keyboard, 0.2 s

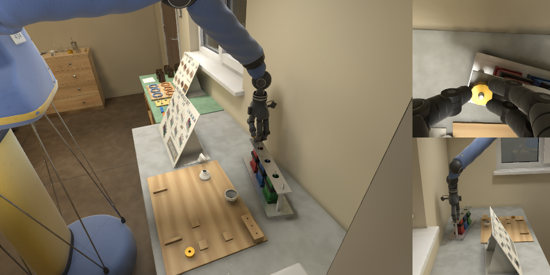R 208 575 885, 0 100 -1, 32 -1 -95, 20, tips 0 -24 175, 15 18 177, -15 18 178. Base. Camera 1471, -2 54 84, 100 4 0

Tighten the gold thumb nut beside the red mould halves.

> e23 x15 middle 0 -1 -1
